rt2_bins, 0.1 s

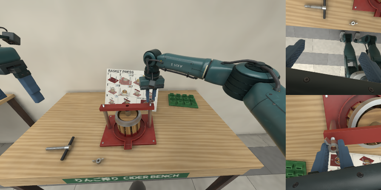R 550 -62 234, 0 0 -100, -13 99 0, 20. L 363 327 391, -1 -1 -100, -15 -99 1, 110. Base. Head -2 34. Camera 118 -4 552, 83 -3 -56, -4 -100 0

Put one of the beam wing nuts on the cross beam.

0 128 127 126 128 128 128 237 128 128 128 128 128 128 0 128 128 128 128 128
